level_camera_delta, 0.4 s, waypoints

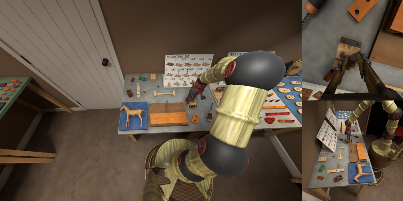R 346 767 467, 0 100 1, -94 0 -34, 34. Base. Head 0 58. Camera 802, 0 85 52, 100 0 0

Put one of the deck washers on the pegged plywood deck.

R500500500500500500478 B500500500
